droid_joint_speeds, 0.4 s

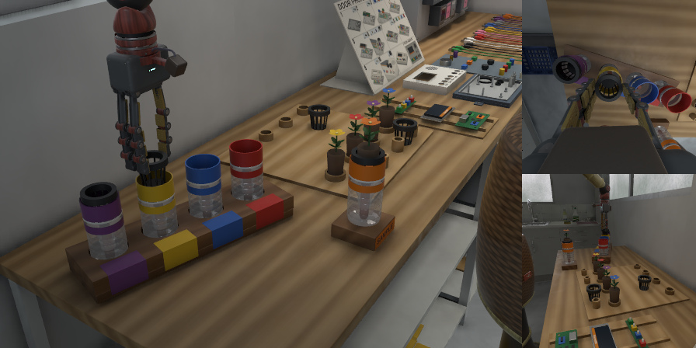R joints -50 44 17 61 0 58 28, 515 577 199, 0 0 -100, 37 -93 0, 55. Torso joints 295. Base. Camera -303 927 614, 72 -51 -47, -59 -81 -3

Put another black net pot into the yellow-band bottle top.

[0.00, 0.04, 0.03, 0.00, 0.00, -0.07, 0.00, 0.62, 0.000, 0.000, 0.000, 0.000]
